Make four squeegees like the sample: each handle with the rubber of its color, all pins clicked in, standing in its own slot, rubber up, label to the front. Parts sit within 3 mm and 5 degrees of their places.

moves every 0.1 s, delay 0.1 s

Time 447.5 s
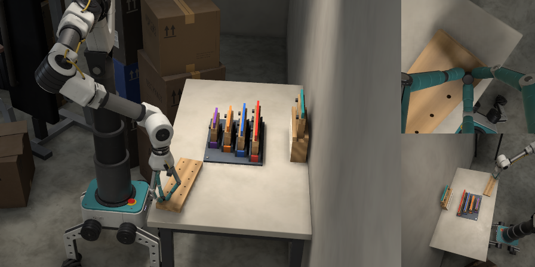C535 R464836634501600500401500512011t500488699i510506700m489506700e388710634

R499497501i483490492
R499494501
R499488503
R499480505499500499500
R500474514499500496500
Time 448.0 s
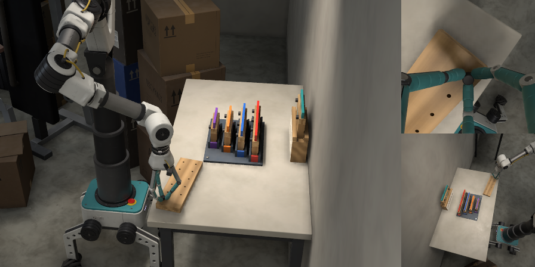C535 R464834634500600500401500512010t500489698i509506699m489506699e387709634

R502470526499500491500
R503472543498500485500
R504477559497500480500
R505482570497500476500
R506486575498499475500
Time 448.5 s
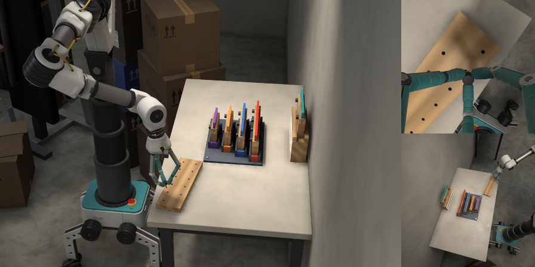C535 R466824645514599497402515512010t500489698i509506699m489506699e378704635

R506488577499499474500
R507489576499499474500
R507491576499499474500
R509493577499499474500
R511495579499498473500
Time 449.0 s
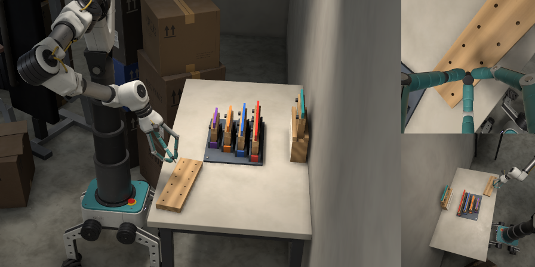C535 R472819674547588492413548510010t500489698i509506699m489506699e377705635

R515498580499498471500
R518500582498499469500m518490492
R520502583498499469500
R520503584498500469500e572595540
R521504583498500469500e564595553
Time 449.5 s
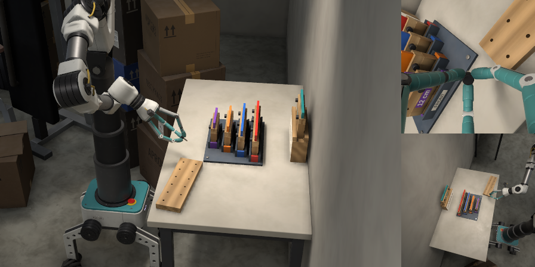C535 R481818708579560490440580505010t500489698i509506699m489506699e407738641

R521505581498500469500e555589563
R522506572498500472500e543575564
R524507560498500474500e533558559
R525509542498500479500
R526509525498500484500
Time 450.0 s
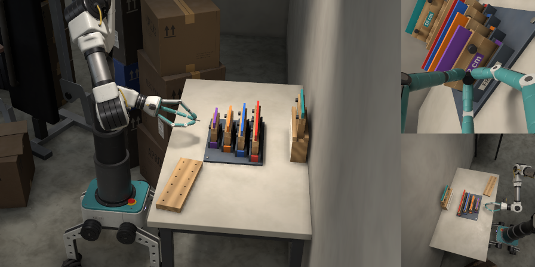C535 R491819735596527489473596503010t500489698i509506699m489506699e424765662

R522508512499500489500
R517506504500499493500t500511497
hold
hold
R501500501
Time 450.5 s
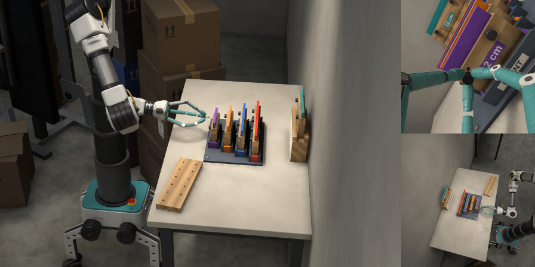C535 R500821741599510489490599502010t500489699i509505699m489506699e429772671

R500499501499500500500
R500499501
hold
R500499501
R503499500500501499500
R505499499
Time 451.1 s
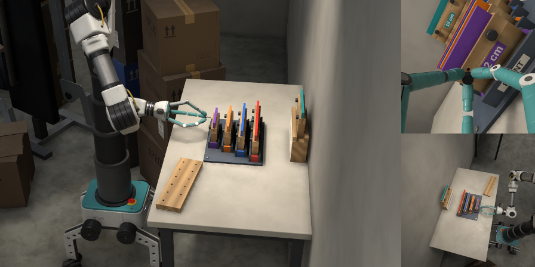C535 R500821741599510489490599501010t500489699i509505699m489506699e429772671

R506500499
R507500500
R507500500
R508500500
R510500500
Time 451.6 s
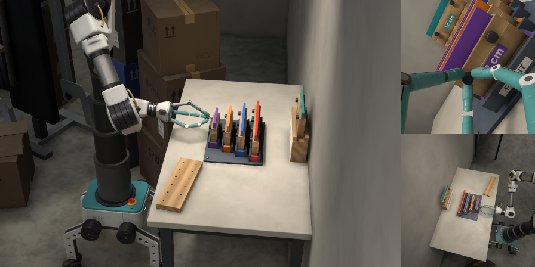C535 R503821740599509488491600501010t500489699i509505699m489506699e430772671

R510499500
hold
hold
R500499501
hold
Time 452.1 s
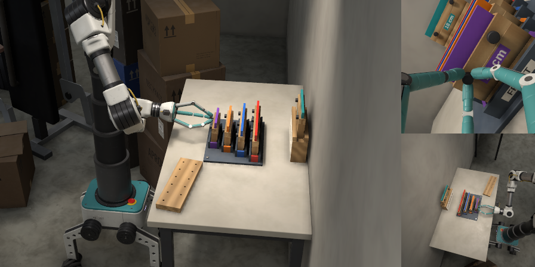C535 R507821740599509488491600501010t500489699i509505699m489506699e431771671

hold
Rt500507498i490495496m511494496
Rt500501499i498499499m502499499
Rt500499500i501500500m499500500
Rt500498500i501500500m499501500
Rt500498500i502501500m499501500
Rt500498500i502501500m498501500
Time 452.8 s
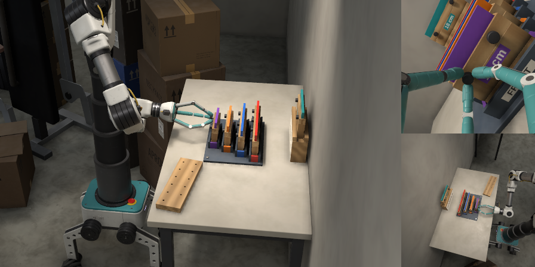C535 R507821740599509488491600501014t500486699i511506700m487507700e431771671

Rt500495500i505503500m496502500
Rm496502500
Rm498502500
Rm499501500
R497499501
R492500502
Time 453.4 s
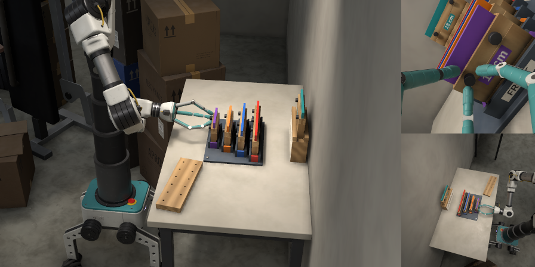C535 R507821740599509488491600501025t500481699i516509700m483510700e431771671

R486500503e498501499
R483500504
R484499506
R490495513
R497492517
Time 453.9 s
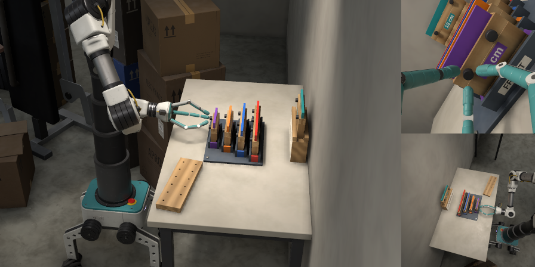C535 R502822741599510488491600501025t500481699i516510700m483510700e430772672

R503493514
R508495507
R512497501
R516497499
R518497499
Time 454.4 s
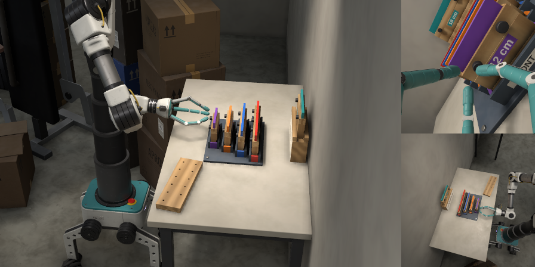C535 R504820744599509488491600501025t500481699i516510700m483510700e432773674

R518497500
R515498500
R515498500
R514498500i501501502
hold
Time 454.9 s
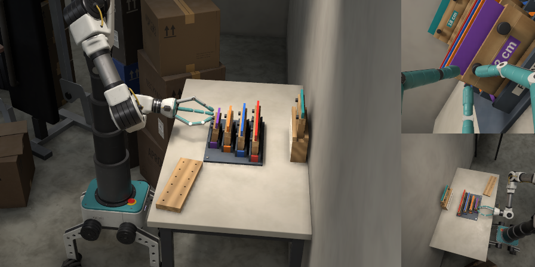C535 R508820744599510487490599501024t500481699i515509697m483510700e433772674

Ri503502505
hold
hold
R510498501t500494500i509506506m495503500
R507498501t500488501i516510506m490505500e504495498
R500497502500499500500t500484500i524514505m486508500
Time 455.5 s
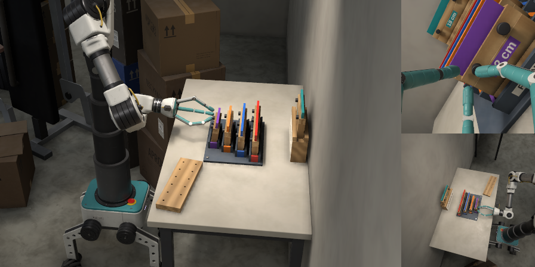C535 R508819744599511487490599501026t500480699i515509697m482510700e433772674

R491495501500499503500t500483500i531518504m486508500
R479490496501499509500i533519503
R468482490502499515500i515509500
R461474483502500520500t500499500i494497498m498501500
R463471477502500522500i488493498e479467458
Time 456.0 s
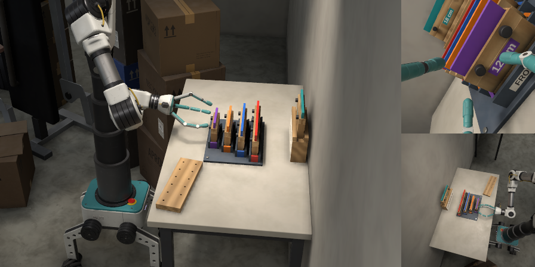C535 R503817743597519488481598502079t500459699i548528701m465520700e431770670

R472474477502500519500e482467462
R481480481502500514500e486471470
R488488489
Ri499499500
hold
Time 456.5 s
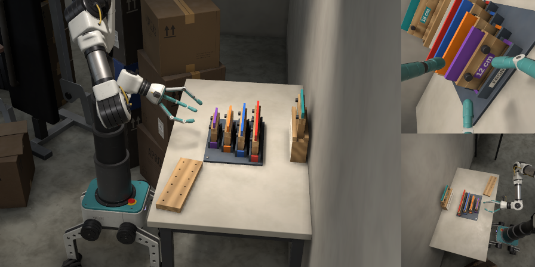C535 R491810735590542489458591505070t500458699i537521699m464520700e424759656

hold
hold
R499499501
hold
hold
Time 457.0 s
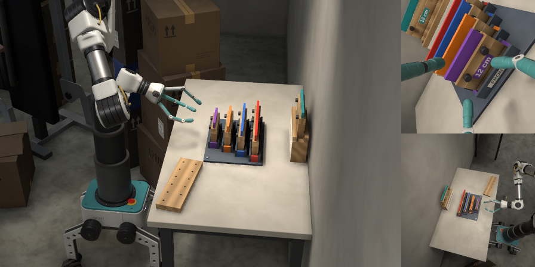C535 R491810734590543489457590505070t500458699i536521699m464520700e424758656

hold
hold
hold
hold
hold
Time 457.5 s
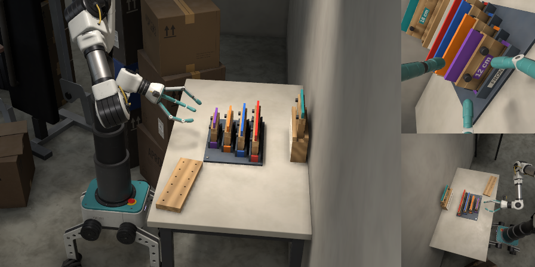C535 R491810734590543489458590505070t500458699i536521699m464520700e424758656

done
